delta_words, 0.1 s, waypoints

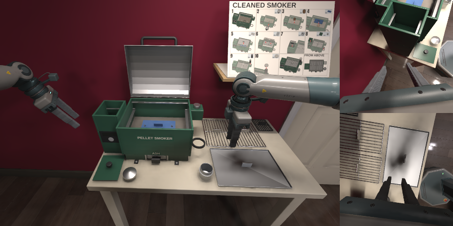R 263 473 486, 5 100 0, -3 0 -100, 35. L -429 427 568, 37 91 20, 47 0 -88, 70. Base. Head -18 34. Camera 607, 0 56 83, 100 0 0

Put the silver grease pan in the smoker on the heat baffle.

R right 52 down 38 near 21 tipleft 1 L left 1 tipaway 0 B499499500 E501500
